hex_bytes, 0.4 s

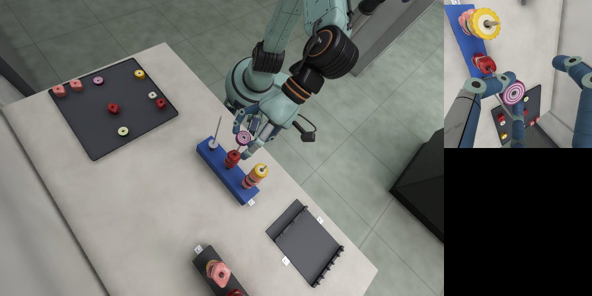R 141 452 231, -42 83 -37, -89 -45 0, 59, tips 0 -12 147, 50 29 147, -37 22 147. Base. Camera 743, 15 90 42, 99 -16 0

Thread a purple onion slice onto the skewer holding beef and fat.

7276CFA307EE80A804B07800800800800800800800800800800800800
